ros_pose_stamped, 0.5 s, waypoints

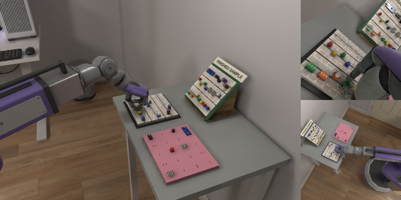R 595 377 835, 1 0 -100, 96 29 0, 0, tips 16 36 122, 16 60 122, 7 34 80, -8 30 71, -18 31 64. Camera 597 -387 1379, 5 83 -56, 100 -7 -1
pose: {position: {x: 0.5946, y: 0.3775, z: 0.8351}, orientation: {x: 0.596, y: 0.803, z: 0.000, w: 0.004}}
gripper: {position: 0.0000}
thumb: {thumb_x: 0.0156, thumb_y: 0.0355, thumb_z: 0.1216}
index: {index_x: 0.0162, index_y: 0.0598, index_z: 0.1218}
middle: {middle_x: 0.0066, middle_y: 0.0340, middle_z: 0.0797}
ring: {ring_x: -0.0081, ring_y: 0.0297, ring_z: 0.0712}
little: {little_x: -0.0178, little_y: 0.0312, little_z: 0.0643}

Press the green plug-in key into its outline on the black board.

pose: {position: {x: 0.5946, y: 0.3776, z: 0.8327}, orientation: {x: 0.596, y: 0.803, z: 0.000, w: 0.003}}
gripper: {position: 0.0004}
thumb: {thumb_x: 0.0165, thumb_y: 0.0426, thumb_z: 0.1196}
index: {index_x: 0.0172, index_y: 0.0538, index_z: 0.1208}
middle: {middle_x: 0.0066, middle_y: 0.0341, middle_z: 0.0789}
ring: {ring_x: -0.0083, ring_y: 0.0296, ring_z: 0.0702}
little: {little_x: -0.0168, little_y: 0.0312, little_z: 0.0643}
